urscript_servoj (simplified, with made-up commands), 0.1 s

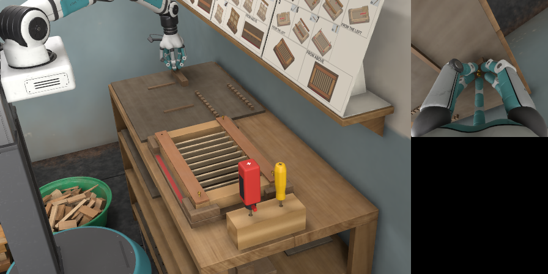R joints -39 78 44 0 58 39, 621 451 56, 0 0 -100, 100 0 0, 22, tips 0 -19 146, 18 -6 147, 12 15 146, -12 15 146, -18 -6 146. Torso joints 752. Base. Camera 104 -1552 882, 26 82 -50, 94 -34 -8
servoj([-0.6760, 1.3666, 0.7654, 0.0017, 1.0051, 0.6729])
rq_move(220)
set_thumb([0.000, -0.019, 0.146])
set_index([0.018, -0.006, 0.147])
set_middle([0.012, 0.015, 0.146])
set_ring([-0.012, 0.015, 0.146])
set_little([-0.018, -0.006, 0.146])
set_torso([0.752])
set_base([0.000, 0.000, 0.0000])

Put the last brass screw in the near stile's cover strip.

servoj([-0.6762, 1.3667, 0.7707, 0.0017, 0.9996, 0.6730])
rq_move(219)
set_ring([-0.012, 0.016, 0.146])
set_base([0.000, 0.000, 0.0001])
